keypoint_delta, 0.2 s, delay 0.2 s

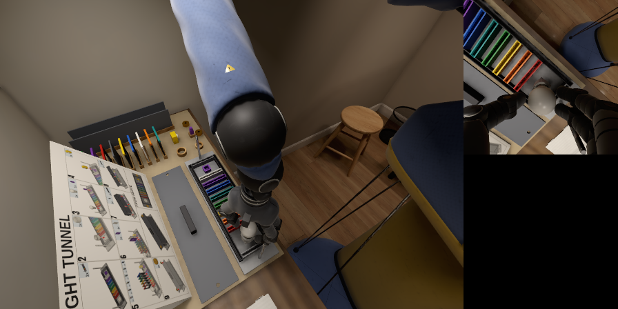R 47 557 203, -1 100 -1, 92 0 -39, 47, tips 0 -35 176, 15 34 178, -15 34 178. Base. Camera 663, 1 78 62, 100 -1 0

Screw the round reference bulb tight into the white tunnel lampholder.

R499500499491500471511501527t500499500i500500500m500500500 B500500500
